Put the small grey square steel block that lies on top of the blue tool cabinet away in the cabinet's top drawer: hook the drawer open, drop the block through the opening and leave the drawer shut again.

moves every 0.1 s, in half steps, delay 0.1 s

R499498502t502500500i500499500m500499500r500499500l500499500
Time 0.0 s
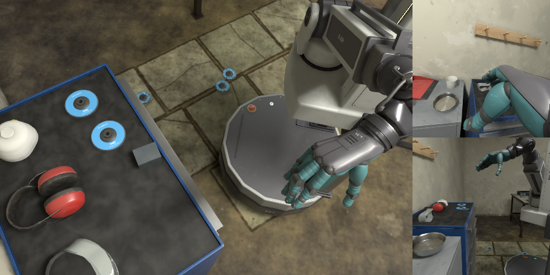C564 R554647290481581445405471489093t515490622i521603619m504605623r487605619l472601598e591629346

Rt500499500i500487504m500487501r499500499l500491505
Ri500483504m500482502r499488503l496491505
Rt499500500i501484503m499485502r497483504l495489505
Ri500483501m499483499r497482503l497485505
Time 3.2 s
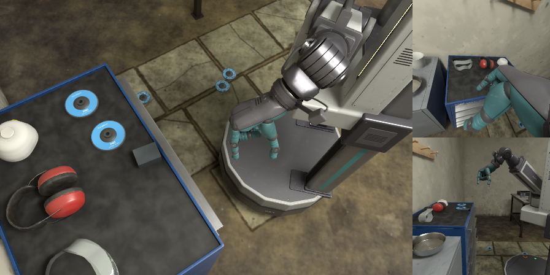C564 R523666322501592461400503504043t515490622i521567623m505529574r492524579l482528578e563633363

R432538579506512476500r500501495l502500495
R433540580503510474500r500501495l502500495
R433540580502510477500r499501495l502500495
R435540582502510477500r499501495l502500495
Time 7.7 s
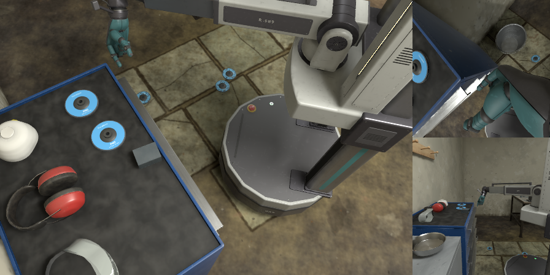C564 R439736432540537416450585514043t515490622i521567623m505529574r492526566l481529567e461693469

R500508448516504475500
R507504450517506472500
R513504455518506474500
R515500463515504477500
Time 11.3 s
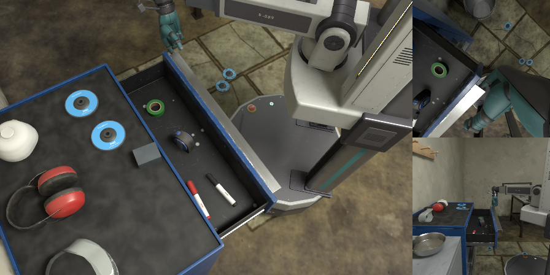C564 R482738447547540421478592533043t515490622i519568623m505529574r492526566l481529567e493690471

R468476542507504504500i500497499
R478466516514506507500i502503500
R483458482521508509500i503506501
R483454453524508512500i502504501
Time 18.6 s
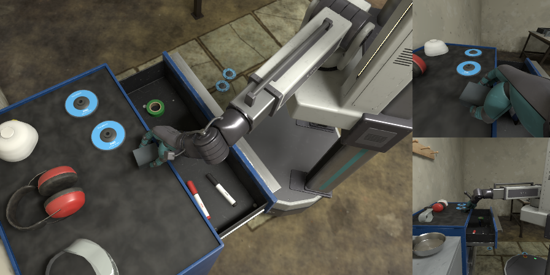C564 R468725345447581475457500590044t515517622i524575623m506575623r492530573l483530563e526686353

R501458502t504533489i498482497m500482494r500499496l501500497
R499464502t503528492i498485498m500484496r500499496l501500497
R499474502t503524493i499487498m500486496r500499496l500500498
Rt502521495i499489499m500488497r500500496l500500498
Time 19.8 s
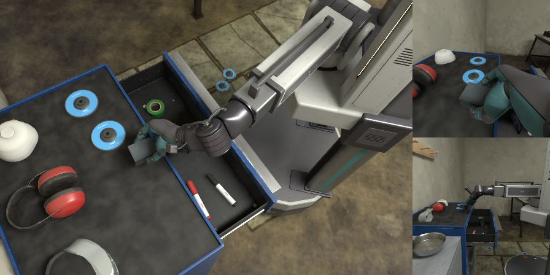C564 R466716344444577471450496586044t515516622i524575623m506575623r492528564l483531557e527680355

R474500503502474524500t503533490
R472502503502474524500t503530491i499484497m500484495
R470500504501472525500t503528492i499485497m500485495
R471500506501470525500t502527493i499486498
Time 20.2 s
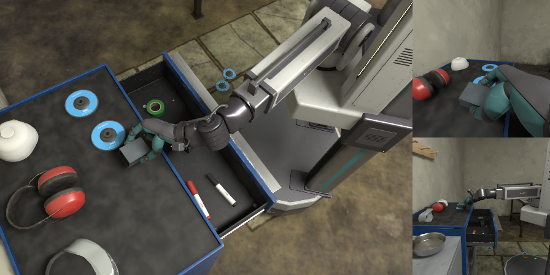C564 R460717344438568461435484575044t515516622i524575623m506575623r492528564l483531557e528687362

R472500510501468525500t502526493i498487498m500486496
R472500512502468522500t502527493i498486498
R472498512501468520500
R475498513503468518500
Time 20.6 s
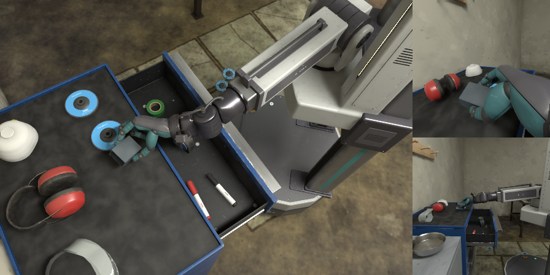C564 R454716344439558447423472557044t515516622i523575623m506575623r492528564l483531557e526694373

R477498515503466518500
R480496518504464515500
R483496521506464513500t503528492m499485496
R486496525507464511500
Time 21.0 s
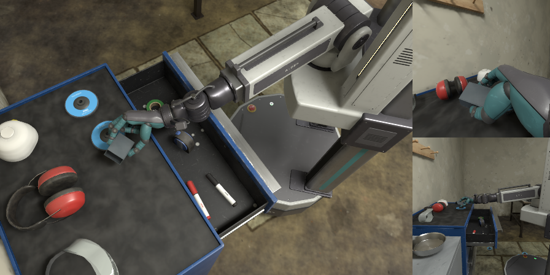C564 R450716346448553434415460535044t515515622i523575623m506575623r492528564l483531557e521698384

R491494527508464508500
R498492532510464506500t503529492i499485498m500485495
R503494534513466501500
R508496537514466498500
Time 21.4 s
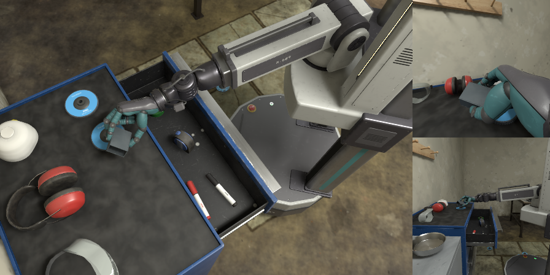C564 R450715352464556425411455508044t515516622i523575623m506575623r492528564l483531557e515698398

R515496539516466498500t503528492
R520496544516466498500t503527493i499487498m500486496
R525498547518466497500t502526493
R528500548519468495500t502525494i499488498m499487496
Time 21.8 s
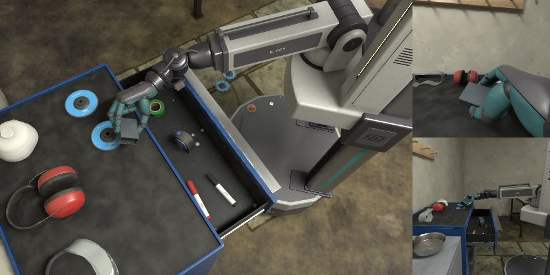C564 R454716360484566426412457481044t515515622i524575623m507575623r492528564l483531557e510694410

R532502547519468495500t502524494m499487496
R534504549519468495500
R534506549521468494500t502527493i498487498m500486496
R536510550523468492500t503530491i498485497m500485495
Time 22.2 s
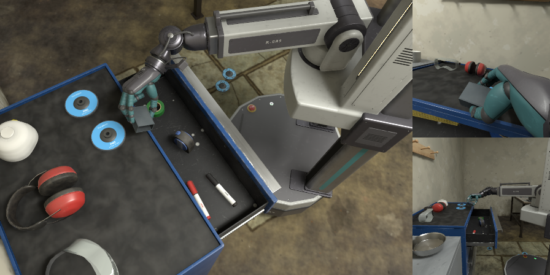C564 R462717371503576436418465454045t515515622i524575623m506575623r492528564l483531557e507689421

R536512550521468492500t503531491m500484495
R536514548521470494500t503532491
R535518546521470494500t503534489i499484497m499483494
R537522544521468492500i499483497
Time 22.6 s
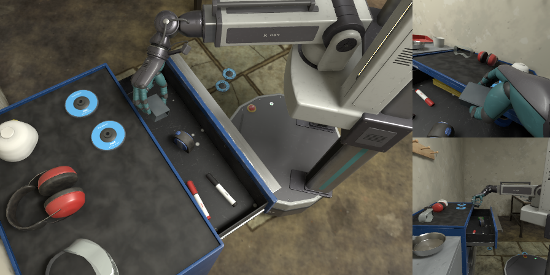C564 R471721382520585452430478432044t515515622i523575623m507575623r492528564l483531557e504685429

R534526542521470492500
R531532539519472493500
R528536536517474493500
R523542531514476496500t503532490i498484497
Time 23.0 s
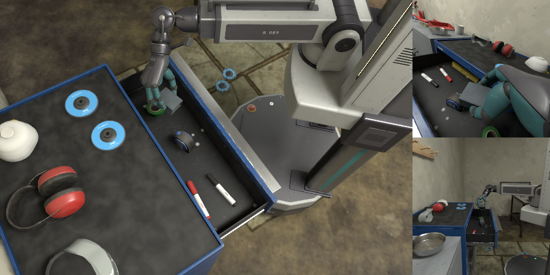C564 R480727392533589470445493417044t515516622i524575623m506575623r492528564l483531557e501685433

R517548524512480497500
R511556516507488496500t502530491i498485498m500484495
R504564507
R499570502
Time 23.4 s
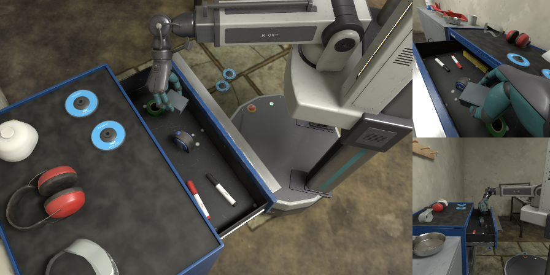C564 R483739397539590480455500411044t515516622i523575623m506575623r492528564l483531557e499691434

R498568501t502529492m499485496
R498562501t502527493i499486498m499486496
R498556501t502526493i499487498
R499546502501500502500t502525494m500487496
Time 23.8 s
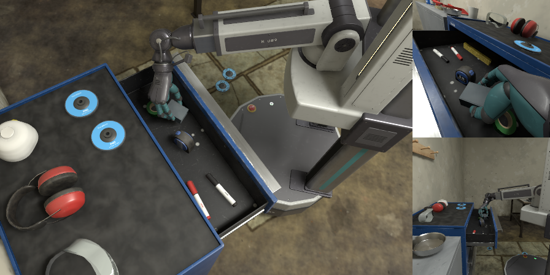C564 R483754396539590480455500411044t515516622i523575623m506575623r492528564l483531557e498703434

R499536502t502524494i499488498
R499526502
R499516502t502525493
R501510502t502530492i499485498m500485495
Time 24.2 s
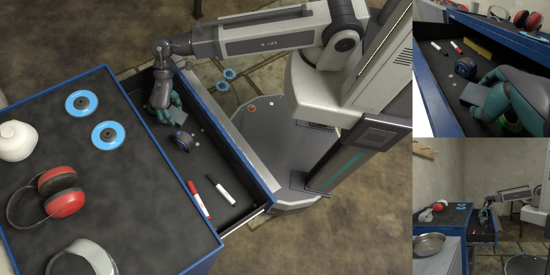C564 R483761396538590480455500411045t515515622i523575623m506575623r492528564l483531557e498710434

Rt503533490i499483497m500483494
Rt503535489i498482497m500481494
Rt503534489m499482494
Rt503533490i498483497
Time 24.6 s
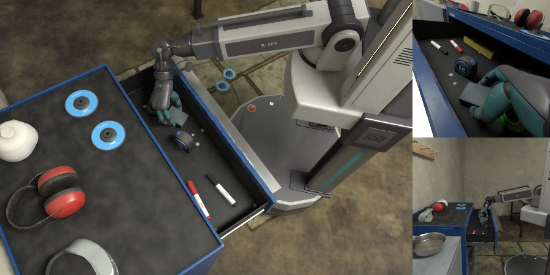C564 R483762396538590480455500411044t515516622i523575623m507575623r492528564l483531557e498711434

Rt501518497i500491499m500491498
Rt500501500i501500500m501500500r500500499
Rt500499500i500501500m501501500r500500499
Rr499500500
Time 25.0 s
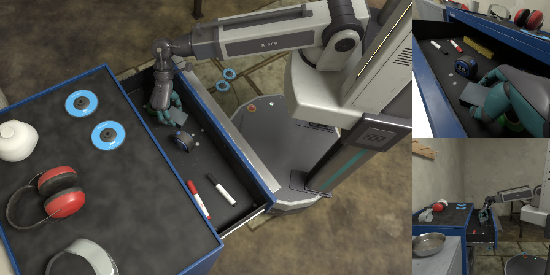C564 R483762396538590480455500411047t515514622i524576623m507576623r492528564l483531557e498711434

Rt500500499i500501500m500501500r499500500
Rt500499500i500501500r500500499
Rt500496500i500505500m500505500r500500501l500500501
R498500501t500494500i500508500m500508500r500500503l500501504
Rt500497500i500506500r499501509l500500505
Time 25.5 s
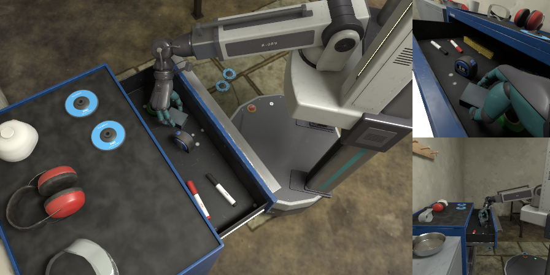C564 R483762397538590480455500411051t515512622i524578623m507578624r492528565l483531557e498711434

Rt500501500m499503500l500500509
R499494502r500501505l500500505
R499482502r500501503l500500506
R501466502r500501503l500500505
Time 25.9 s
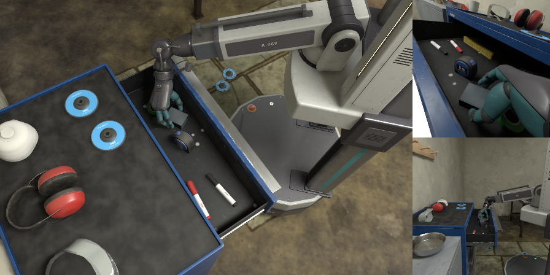C564 R483762396538590480455500411059t515510622i524584623m506584624r491529573l482531565e498711434

R501450502r500501503
R501432502r500501502l500501502
R501420502r500501501l500501502
R494418510499500504500
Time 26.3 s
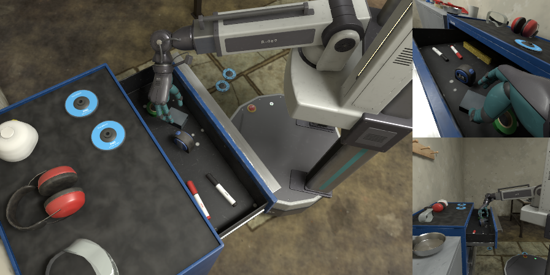C564 R483751396538590481455500411058t515511622i524584623m506584624r492531577l482531569e498702434

R483426523498500515500l500501502
R474438540497502526500
R470450556496502532500
R471460570495500536500
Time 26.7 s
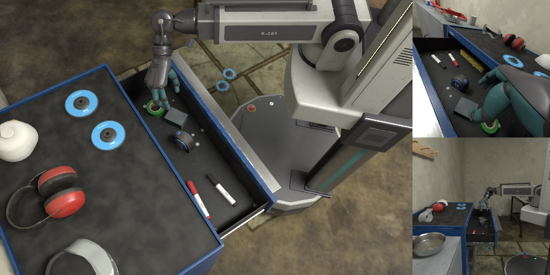C564 R480735401528594479455494411058t515511622i524584623m506584624r491532578l482532570e500689437

R474468582496500538500
R480474588496498538500
R488480594495494536500
R502486599493490535500
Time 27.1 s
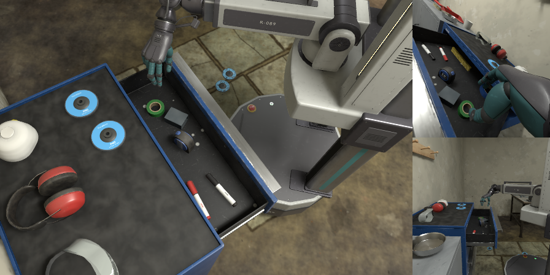C564 R474728417501597476459479411058t515511622i524584623m506584624r491532578l482532570e506685451

R519494601492486531500
R535502598491482527500
R549514595490478523500
R559526588489478522500
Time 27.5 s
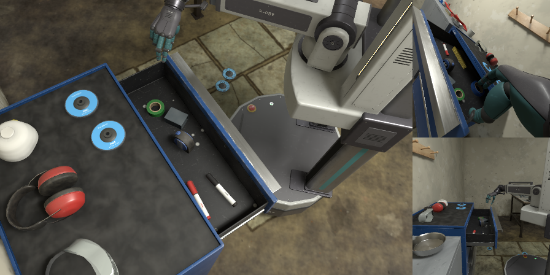C564 R477726438481593468475464410058t515511622i524584623m506584624r491532578l482532570e513687471

R564536576491480519500
R564546561490482517500
R558554546492482515500
R546558531494486510500
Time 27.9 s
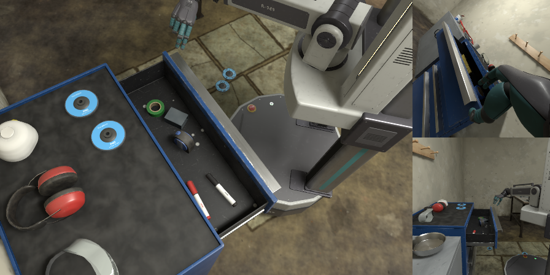C564 R490732454471585457495454412058t515511622i524584623m506584624r491532578l482532570e523697487

R525558514496490507500
R506548500497494505500
R494532493
R492518494
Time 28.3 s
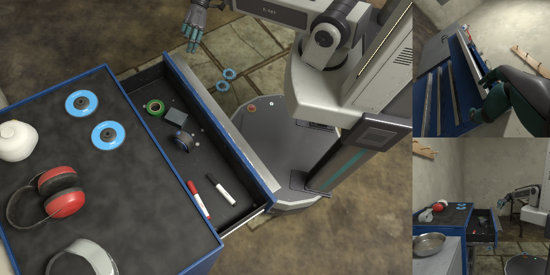C564 R496743457468581451505450414058t515511622i524584623m506584624r491532578l482532570e527709492

hold
hold
hold
hold
hold
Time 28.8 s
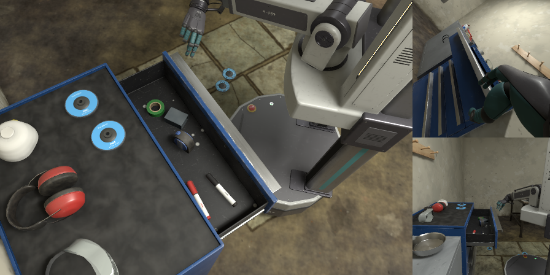C564 R495746456468581451505450414058t515511622i524584623m506584624r491532578l482532570e526710491

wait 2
R490502494
R482502488
R475502486
R471500483
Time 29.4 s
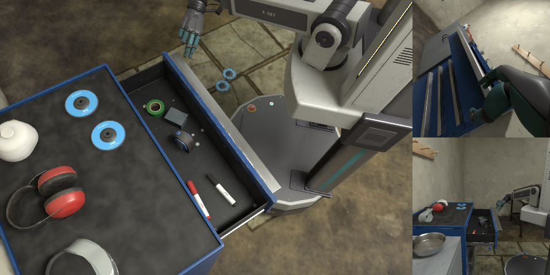C564 R493746455468581451505450414058t515511622i524584623m506584624r491532578l482532570e524711490

R466500480
R456502475500500500500m499502500
R443502466m498503500
R433502458m498504500
